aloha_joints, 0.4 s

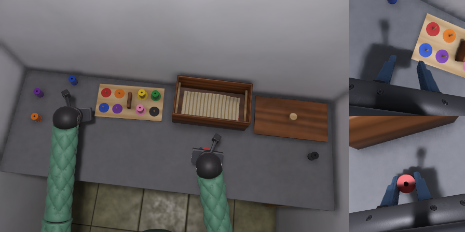R joints -9 6 -6 119 -3 -85 17, 590 -237 104, 41 -7 -91, -16 -99 0, 29. L joints 8 6 -5 101 4 -83 8, 759 255 106, 42 1 -91, 4 -100 0, 44. Torso joints 937. Camera 363 -103 1288, 30 -1 -95, -2 -100 1
[0.140, 0.113, -0.086, 1.756, 0.069, -1.449, 0.143, 0.40, -0.162, 0.102, -0.111, 2.073, -0.048, -1.481, 0.303, 0.27, 0.937]

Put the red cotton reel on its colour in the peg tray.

[0.121, 0.161, -0.018, 1.766, 0.114, -1.447, 0.133, 0.40, -0.075, 0.040, -0.235, 1.993, -0.097, -1.491, 0.284, 0.23, 0.937]
